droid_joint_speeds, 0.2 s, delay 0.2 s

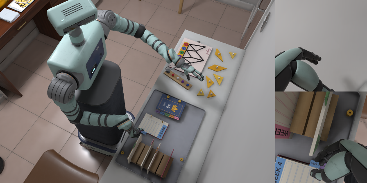R joints -6 0 -9 115 38 -107 170, 378 -161 70, 60 57 -56, -27 -52 -81, 16, tips 13 25 105, 20 53 106, 5 55 105. L joints 25 40 -29 97 11 -29 51, 593 199 227, 63 -20 -75, -72 22 -66, 81, tips 13 10 103, 18 -89 104, 3 -90 105. Torso joints 351. Base. Camera 547 -639 1438, -18 46 -87, 94 33 -2

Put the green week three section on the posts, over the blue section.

[0.13, 0.11, -0.03, 0.53, 0.27, -0.53, -0.22, 0.81, 0.000, 0.000, 0.000, 0.000, 0.000, 0.000, 0.000, 0.000, 0.000, 0.00, 0.00, 0.00, 0.00, 0.00, 0.00, 0.00, 0.00, 0.000, 0.000, 0.000, 0.000, 0.000, 0.000, 0.000, 0.000, 0.000, -0.001, 0.000, 0.000, 0.00]
